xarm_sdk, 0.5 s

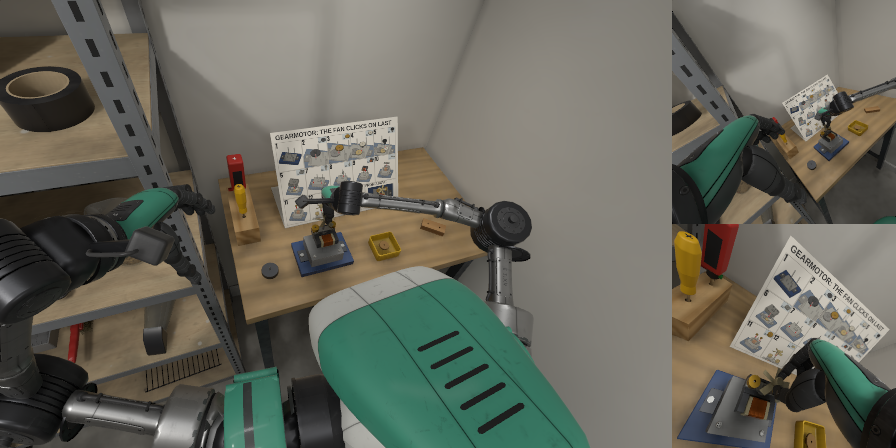R 546 -14 149, 4 1 -100, 100 -5 3, 2, tips 15 33 124, 16 56 126, 6 45 63, -10 43 56, -22 41 51. L 277 253 457, 14 -37 -92, -96 17 -21, 90, tips 15 6 125, 21 -99 125, 4 -100 125, -12 -100 122, -28 -99 105. Base. Camera -21 163 850, 59 -22 -77, -22 -97 11
right.set_servo_cartesian([546.3, -14.5, 149.2, 178.0, -0.8, 87.2])
right.set_gripper_position(21)
right.move_thumb(15.3, 33.3, 124.1)
right.move_index(15.9, 56.2, 125.8)
right.move_middle(6.3, 45.0, 62.8)
right.move_ring(-9.9, 43.3, 56.2)
right.move_little(-21.5, 41.5, 51.0)
left.set_servo_cartesian([276.7, 253.1, 457.4, -167.1, -19.3, -104.2])
left.set_gripper_position(797)
left.move_thumb(15.1, 5.6, 124.8)
left.move_index(20.8, -99.2, 125.3)
left.move_middle(4.0, -99.6, 125.5)
left.move_ring(-12.5, -100.1, 121.7)
left.move_little(-27.7, -99.0, 105.2)
base.move(0.0, 0.0, 0.0)

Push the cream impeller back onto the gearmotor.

right.set_servo_cartesian([545.5, -9.9, 144.1, 177.6, -1.1, 87.2])
right.set_gripper_position(0)
right.move_thumb(16.0, 45.9, 120.2)
right.move_index(18.1, 43.1, 120.8)
right.move_middle(6.3, 44.5, 62.8)
right.move_ring(-10.2, 42.8, 56.0)
right.move_little(-21.0, 41.0, 51.5)
left.set_servo_cartesian([276.8, 252.8, 457.5, -167.1, -19.3, -104.2])
left.set_gripper_position(799)
left.move_thumb(15.1, 5.5, 124.8)
left.move_middle(3.9, -100.4, 125.1)
left.move_ring(-12.5, -99.5, 121.8)
left.move_little(-27.9, -99.7, 105.1)
base.move(0.0, -0.1, 0.0)
